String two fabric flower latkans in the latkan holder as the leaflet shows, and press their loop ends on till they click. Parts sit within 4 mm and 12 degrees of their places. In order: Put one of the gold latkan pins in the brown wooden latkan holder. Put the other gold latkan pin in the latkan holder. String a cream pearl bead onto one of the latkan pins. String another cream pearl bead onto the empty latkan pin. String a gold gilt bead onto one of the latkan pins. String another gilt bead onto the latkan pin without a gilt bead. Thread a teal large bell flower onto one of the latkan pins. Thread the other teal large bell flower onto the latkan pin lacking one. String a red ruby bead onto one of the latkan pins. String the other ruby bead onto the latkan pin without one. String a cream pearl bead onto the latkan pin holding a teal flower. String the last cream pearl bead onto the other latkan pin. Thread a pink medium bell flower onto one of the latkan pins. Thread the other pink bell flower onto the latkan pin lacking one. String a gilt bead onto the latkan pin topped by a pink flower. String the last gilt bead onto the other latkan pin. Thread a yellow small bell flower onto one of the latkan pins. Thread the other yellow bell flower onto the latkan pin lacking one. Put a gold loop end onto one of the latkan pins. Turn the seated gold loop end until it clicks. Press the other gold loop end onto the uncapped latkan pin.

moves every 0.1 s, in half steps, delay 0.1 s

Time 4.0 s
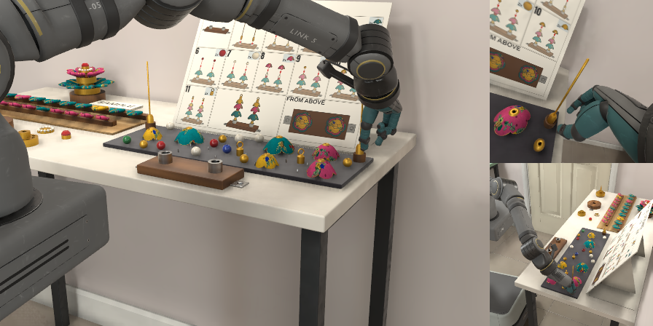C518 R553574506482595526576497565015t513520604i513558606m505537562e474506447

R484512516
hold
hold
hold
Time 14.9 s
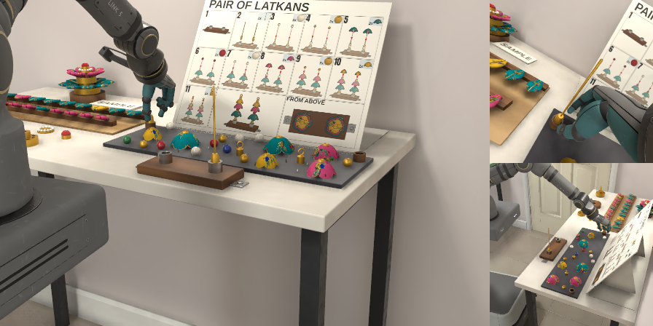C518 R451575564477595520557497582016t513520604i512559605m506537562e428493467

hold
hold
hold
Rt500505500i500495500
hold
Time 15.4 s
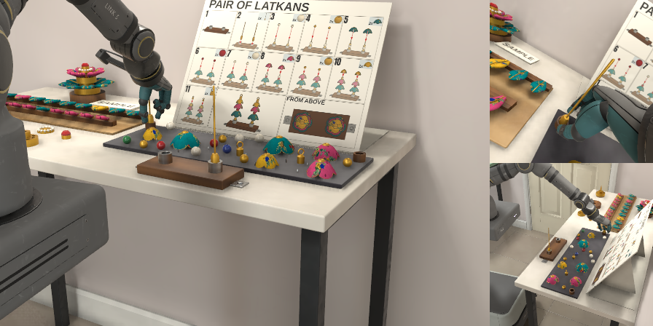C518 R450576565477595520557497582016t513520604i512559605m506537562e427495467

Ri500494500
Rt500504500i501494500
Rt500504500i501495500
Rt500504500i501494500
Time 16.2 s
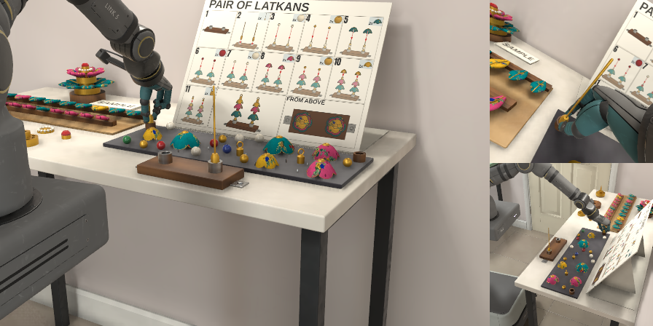C518 R450576564477595520557497582005t513525605i513548606m506537562e427494467

R500480500i501495498
R500450500m500500497
R506422483m500500497
R515414446500498500500i501494498
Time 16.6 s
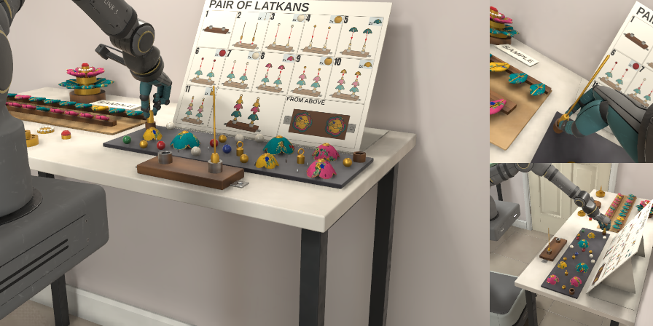C518 R450572565477595520557497582004t513527604i514549605m506537559e426493467

R528428406500496500500
R533456376501494502500m500500498
R537482362501494502500
R538500355498492501500
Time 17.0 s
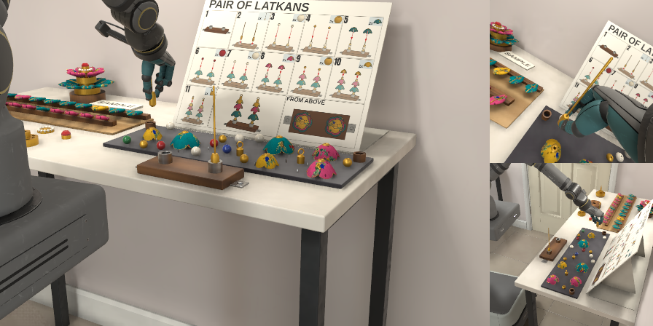C518 R454562550476595520556496583004t513527604i514549605m506537556e430479457

R537510358498492501500
R535514363497492499500
R536516368500494500500
R534518368500494500500
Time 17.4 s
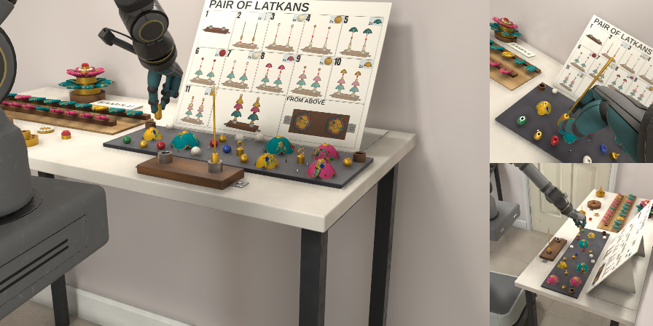C518 R460563527475595519553497585004t513527604i514549605m506537556e445470439

R535518370500494500500
R529516385
R524516408500496500500
R516512438
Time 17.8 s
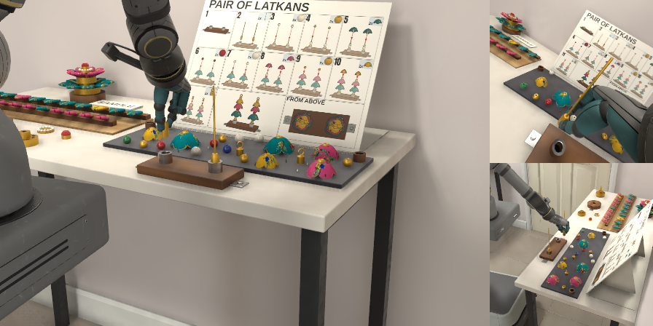C518 R465566507475595518550496586004t513527604i514549605m506537556e458469421

R510508465
hold
hold
hold
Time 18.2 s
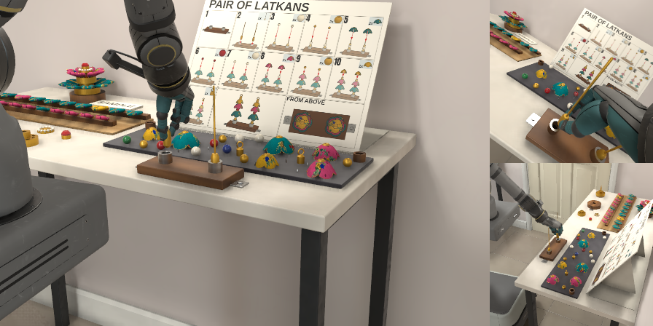C518 R467568501475595518550496587004t513527604i514549605m506537556e461470413

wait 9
R501502502
hold
hold
hold
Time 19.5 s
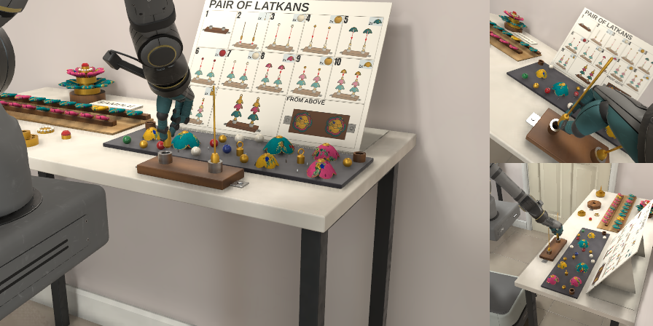C518 R467568501475595518550496587004t513527604i514549605m506537556e461470413

R500500500
R495502503
R491504505
R491512505e514510504
R495520503e522518502
R498524501e526520501
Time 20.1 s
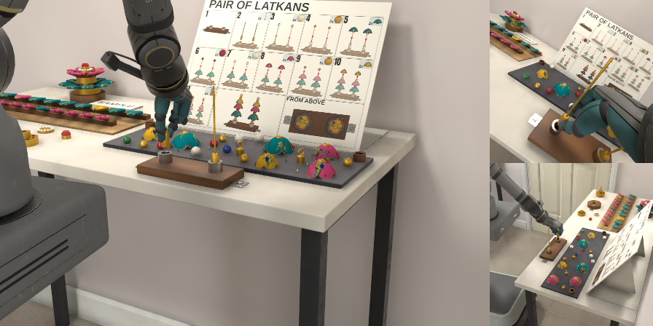C518 R466569501475595518550496587004t513527604i514549605m506537556e462470414

R500522500e523518503
R500518500e520516503
R500518500
hold
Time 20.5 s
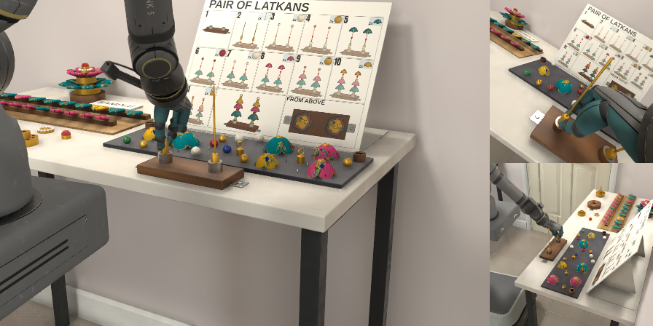C518 R465572502475595518550496587004t513527604i514549605m506537556e466474414

hold
hold
hold
Rt500503499i500497499
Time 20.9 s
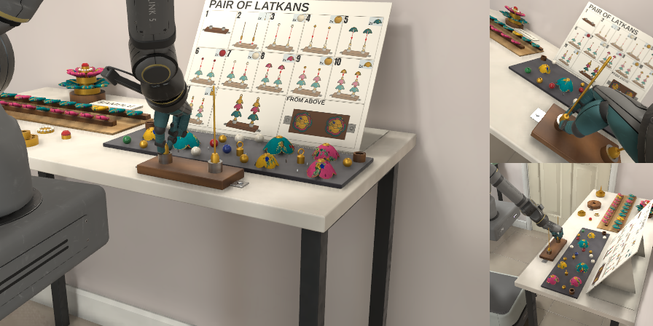C518 R465574502475595518550496587004t513527604i514549605m506537556e467475414

R500502500t500499500i500499500
Ri500501500
Rt500498500i500502500
Rt500498500i500502500
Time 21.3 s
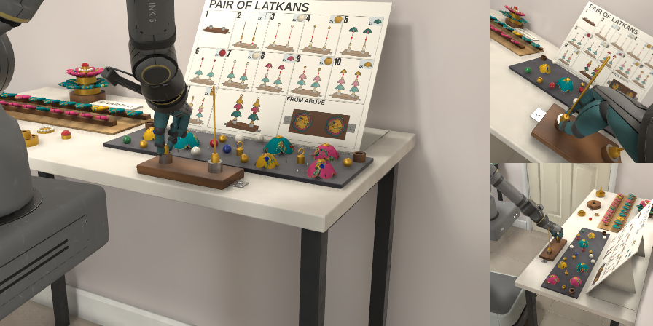C518 R465574501475595518550496587006t513526604i513550605m506537556e467475414

Rt500497500i500503500
Rt500494500i500508500m500500502
hold
Ri499506500
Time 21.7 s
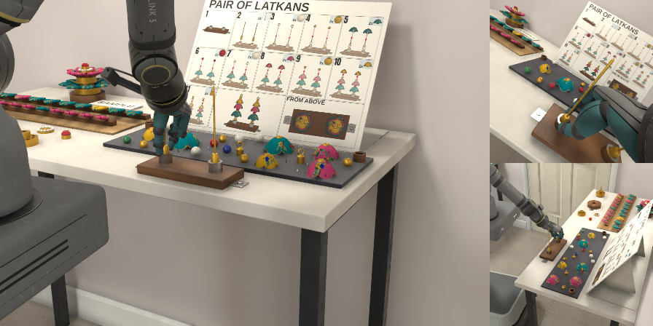C518 R465574501475595518550496587012t513522605i513555605m506537556e468475414

Rm500500505
hold
hold
hold
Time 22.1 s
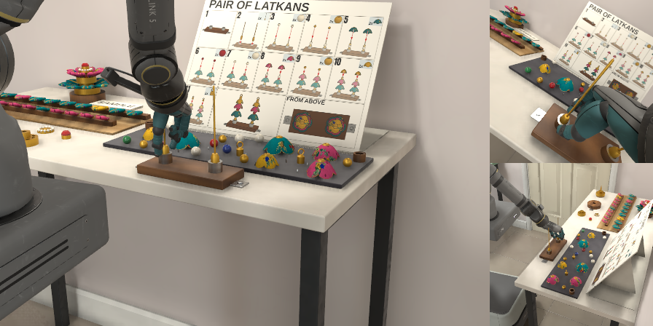C518 R465574501475595518550496587017t513519604i513559605m506537561e468475414

R515470494
R530442492
R552416510498494501500
R566414541498488501500
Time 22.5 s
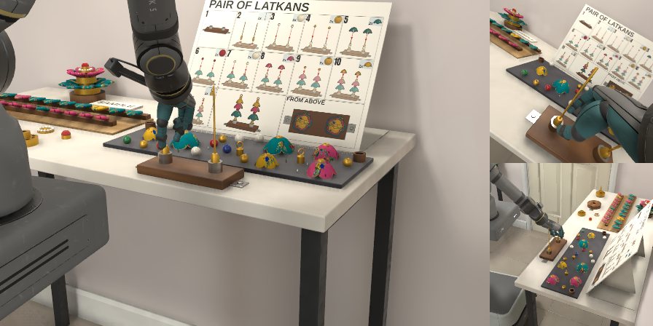C518 R468569501475595518550496587017t513519604i513559605m506537562e464473413

R580436577497480502500
R586466601497474502500
R588504611497468502500
R587532614497466502500
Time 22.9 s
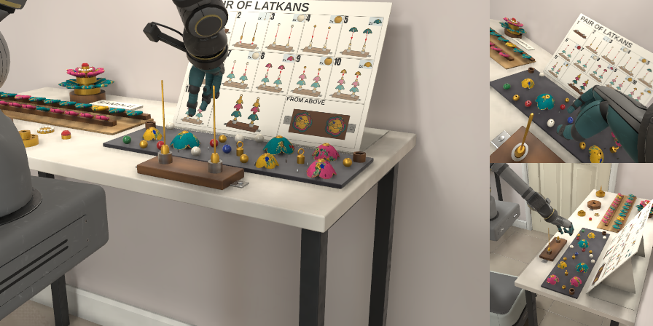C518 R481559512472595514540498592017t513519604i513559605m506537562e459470420

R585554610496466500500
R582566605496468500500
R572566588496476500500
R559558568497484499500
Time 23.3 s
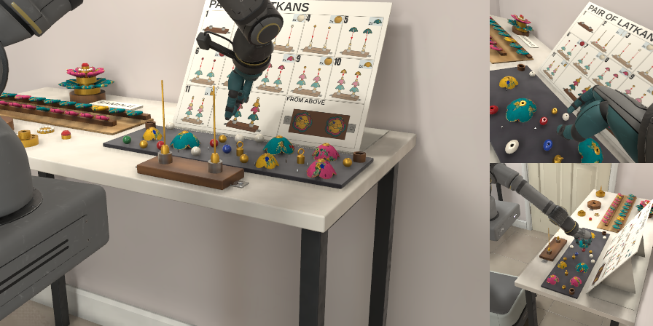C518 R494567530469595505521502598017t513519604i513559605m506537562e470487437

R541540544499492498500
R524524526
R511510512502498499500
hold
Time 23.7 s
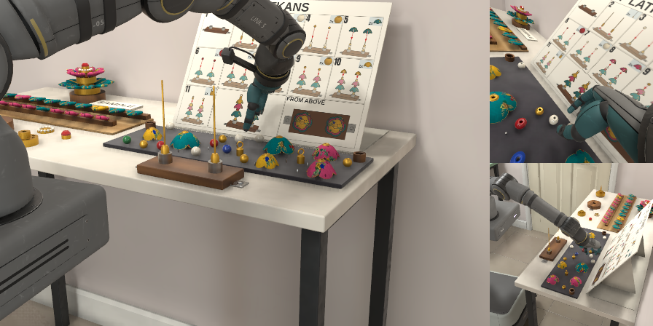C518 R501573537469595502516503599017t513519604i513559605m506537562e472504448

hold
hold
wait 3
R487514501
R474526503
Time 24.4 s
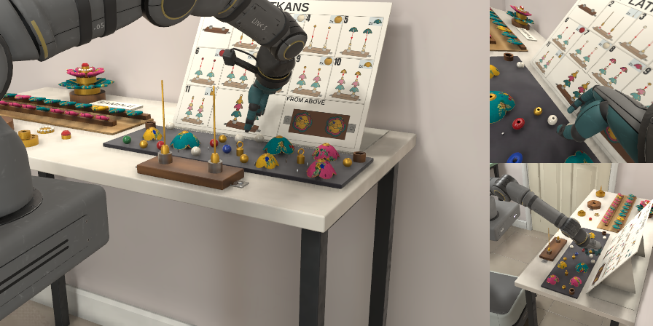C518 R501574538469595503515502599017t513519604i513559605m506537562e472505448

R470536503
R477532504
R488522502
R496512500
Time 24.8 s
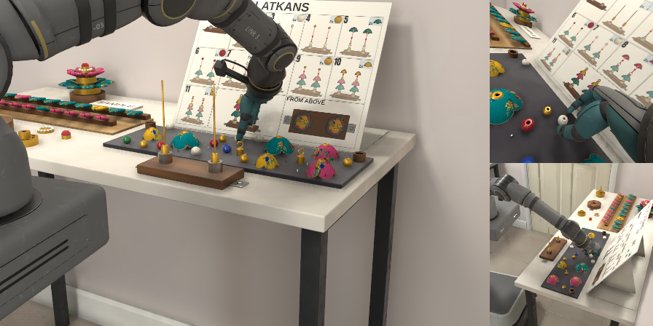C518 R497579538469595503515502599017t513519604i513559605m506537562e472505449

hold
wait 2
Rt500503500i500497500
Rt500506500i500495500
Ri500495500
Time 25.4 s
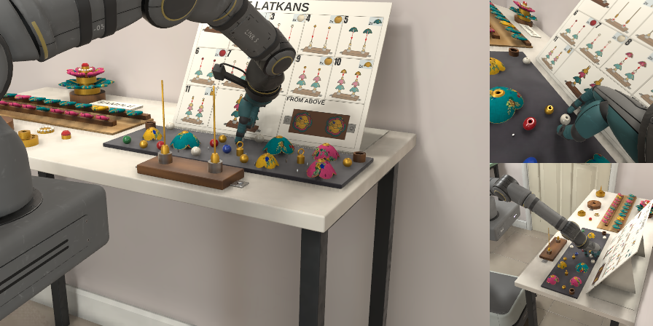C518 R496580538469595503515502599016t513519604i513559605m506537562e472506449

Rt500505500i500495500
Rt500504500i500495500
Rt500504500i501495500
Rt500501500i500498500
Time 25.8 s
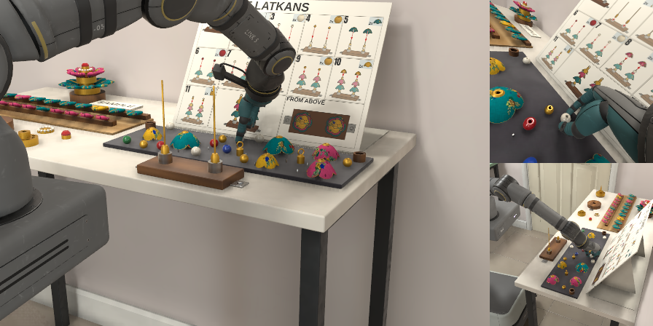C518 R496580538469595503515502599008t513525605i513554606m506537562e472506449

Rt500504499i501496499m500499499
Rm500499498
Rt500506498i501494498m500500497
R499494498m500500497
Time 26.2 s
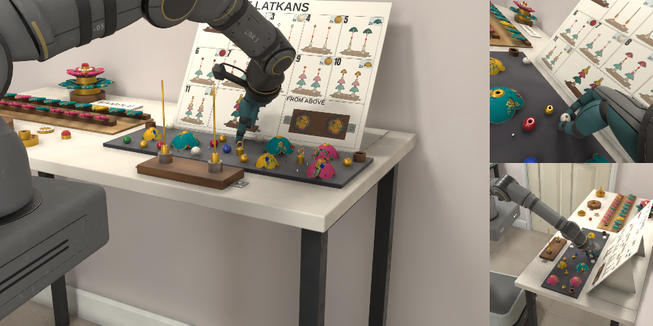C518 R496580538469595503515502599006t513526605i513552606m506536561e472506449

R493470492t500505499
R485440481
R471412461500502500500
R457400439500504500500
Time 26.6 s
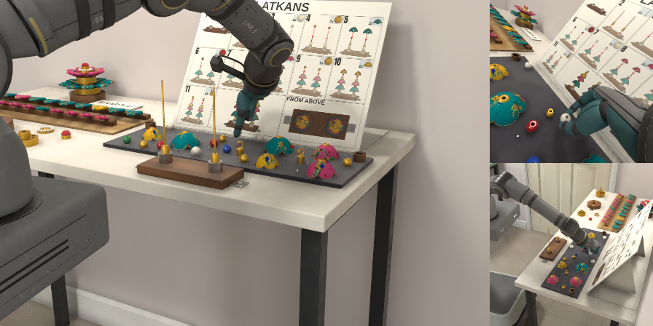C518 R495575537469595503515502599006t513525605i513552605m506537558e472502447

R445398423500506500500
R439402415498508501500
R434408411498508501500
R430412409498508501500
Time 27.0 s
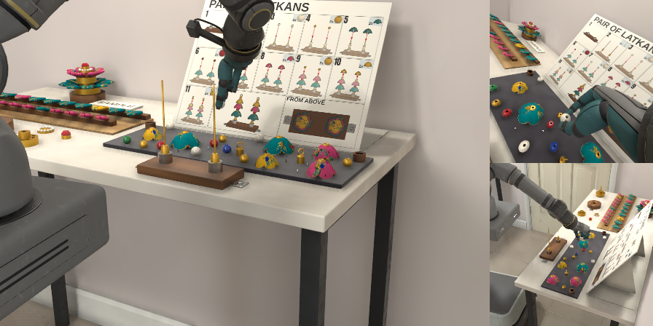C518 R487558525470595504519502598006t513525605i513552605m506537558e467483436

R428416405498506501500
R426422406498506501500
R431440417
R440458435
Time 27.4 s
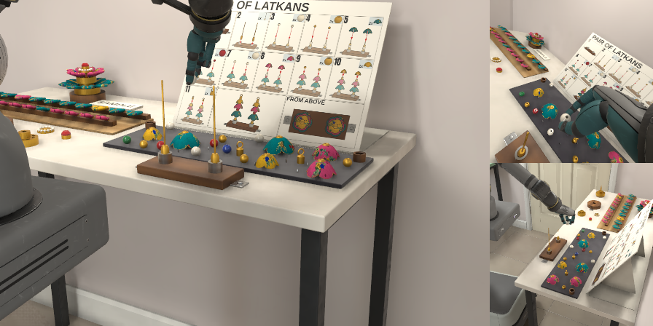C518 R475545510470595505523502597006t513525605i513552605m506537558e453467422

R458476457
R475486475
Rt501506498m500500499
hold
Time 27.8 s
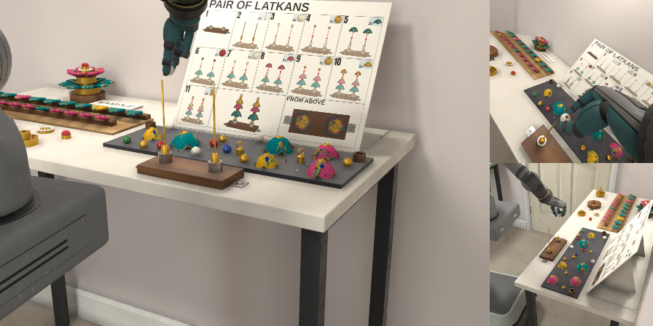C518 R468540502470595505524502597006t513525605i513552605m506537558e440461416

hold
hold
hold
hold
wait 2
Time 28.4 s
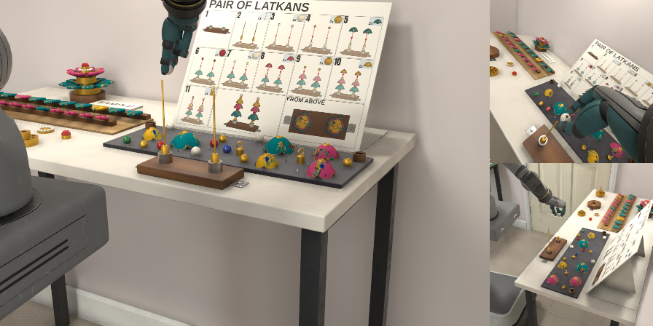C518 R468540502469595505523503597006t513526604i513552605m506537557e439460416

hold
R491502496
R483504494
R483508494
R490512499
R499516503
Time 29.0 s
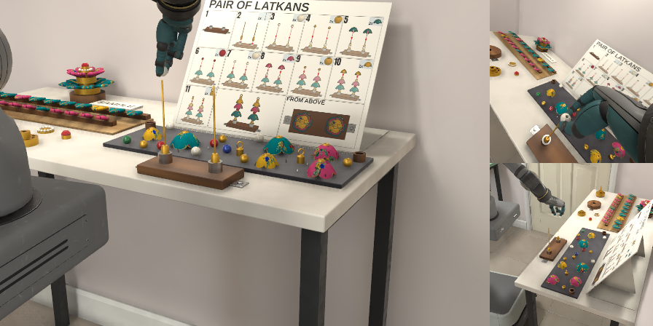C518 R465541501470595505524503597006t513526604i513552605m506537557e437460416

R503520505
R503530505
R501544502
R500566500
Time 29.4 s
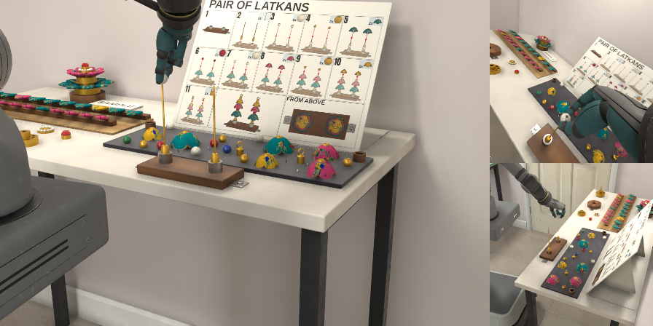C518 R466545502469595505523503597006t513526604i513552605m506537557e440461416

R501586497500502500500
R500602500
R500606500
R500590500
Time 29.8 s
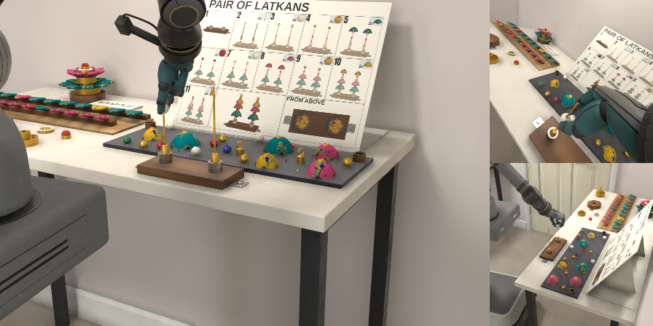C518 R466559502469595505524503597006t513526604i513552605m506537557e449464418

R500566500
R500538500
hold
hold
